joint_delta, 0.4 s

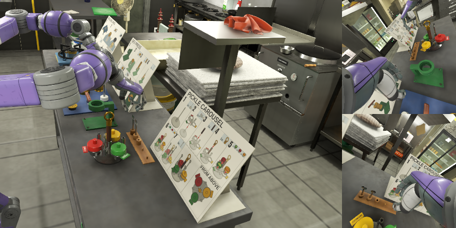R joints 132 40 -106 104 -116 72 -101, 582 -140 204, 4 -1 -100, 98 -17 4, 26, tips 15 26 124, 24 67 126, 6 67 125, -10 40 66. L joints 127 62 -100 97 107 -55 -16, 538 222 202, 0 0 -100, -66 75 -1, 33, tips 15 -23 124, 24 -70 125, 6 -70 125, -10 -40 66. Torso joints 453. Base. Camera 250 -1068 748, 42 77 -49, 90 -42 11

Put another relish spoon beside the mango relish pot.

R422391501361488408425499t500500501i500500500r500500500 L500500500501500500501500t500500500i500500500r500500500 B500500500
